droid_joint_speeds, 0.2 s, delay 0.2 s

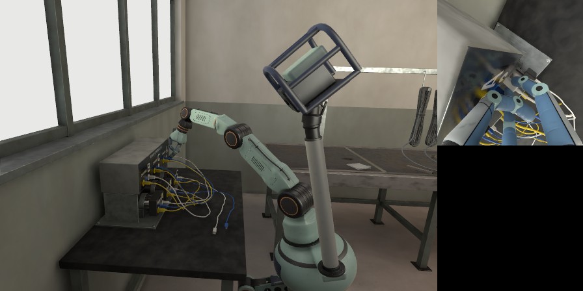R joints 42 37 39 26 76 135, 596 -389 180, 41 1 -91, -91 -4 -41, 19, tips 0 28 102, 12 4 148, -12 4 149. Torso joints 45. Base. Camera 253 1047 599, 5 -97 -24, -100 -6 3

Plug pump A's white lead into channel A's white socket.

[0.02, -0.09, 0.17, 0.02, -0.07, -0.06, 0.97, 0.000, 0.000, 0.000, 0.000, 0.000, 0.000, 0.000, 0.000, 0.000, 0.000, 0.000, 0.000, 0.00]
